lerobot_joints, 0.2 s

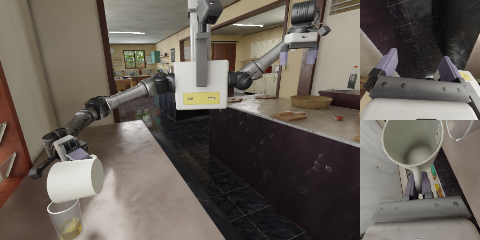R joints 61 58 -67 67 -12 50 3, 658 -392 190, 56 83 -8, -18 3 -98, 11. L joints -1 127 25 116 133 -91 35, 353 358 444, 0 0 -100, 0 -100 0, 94. Torso joints 275. Base. Camera 1119 -77 445, -96 -5 -29, -4 100 -4
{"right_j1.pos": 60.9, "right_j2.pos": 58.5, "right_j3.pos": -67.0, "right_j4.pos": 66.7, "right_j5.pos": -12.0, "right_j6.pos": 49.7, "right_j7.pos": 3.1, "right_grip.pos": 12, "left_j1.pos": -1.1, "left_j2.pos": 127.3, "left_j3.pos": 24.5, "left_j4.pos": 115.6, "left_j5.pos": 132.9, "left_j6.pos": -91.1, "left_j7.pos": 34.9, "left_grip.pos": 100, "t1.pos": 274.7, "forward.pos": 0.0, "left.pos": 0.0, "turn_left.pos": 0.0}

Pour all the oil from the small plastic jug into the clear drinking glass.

{"right_j1.pos": 64.4, "right_j2.pos": 60.0, "right_j3.pos": -71.1, "right_j4.pos": 71.5, "right_j5.pos": -20.3, "right_j6.pos": 44.4, "right_j7.pos": 4.0, "right_grip.pos": 0, "left_j1.pos": -1.1, "left_j2.pos": 127.3, "left_j3.pos": 24.5, "left_j4.pos": 115.6, "left_j5.pos": 132.9, "left_j6.pos": -91.1, "left_j7.pos": 34.9, "left_grip.pos": 100, "t1.pos": 274.7, "forward.pos": 0.0, "left.pos": -0.1, "turn_left.pos": 0.0}
